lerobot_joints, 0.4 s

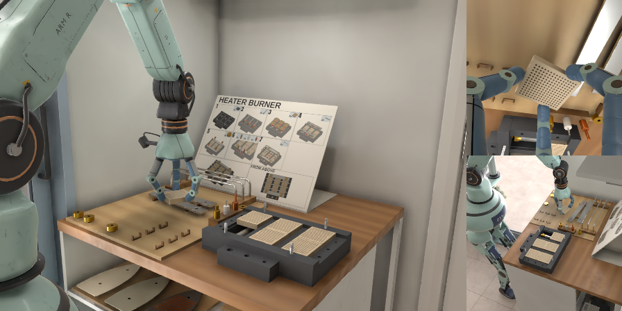R joints -15 28 107 -2 38 35, 451 124 74, 0 1 -100, 95 -33 0, 57, tips 0 -35 146, 33 18 146, -33 18 146. Torso joints 291. Base. Camera -246 -577 405, 77 59 -24, 61 -79 2
{"j1.pos": -14.8, "j2.pos": 28.1, "j3.pos": 107.4, "j4.pos": -2.3, "j5.pos": 37.7, "j6.pos": 35.4, "grip.pos": 40, "thumb_x.pos": 0.0, "thumb_y.pos": -34.6, "thumb_z.pos": 145.8, "index_x.pos": 33.3, "index_y.pos": 17.9, "index_z.pos": 146.0, "middle_x.pos": -32.8, "middle_y.pos": 17.8, "middle_z.pos": 146.3, "t1.pos": 291.4, "forward.pos": 0.0, "left.pos": 0.0, "turn_left.pos": 0.0}

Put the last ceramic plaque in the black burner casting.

{"j1.pos": -9.9, "j2.pos": 26.1, "j3.pos": 109.2, "j4.pos": -1.6, "j5.pos": 38.1, "j6.pos": 64.6, "grip.pos": 30, "thumb_x.pos": 0.0, "thumb_y.pos": -30.4, "thumb_z.pos": 144.5, "index_x.pos": 20.2, "index_y.pos": 16.0, "index_z.pos": 143.0, "middle_x.pos": -19.8, "middle_y.pos": 15.9, "middle_z.pos": 143.3, "t1.pos": 291.4, "forward.pos": 0.1, "left.pos": 0.0, "turn_left.pos": 0.0}
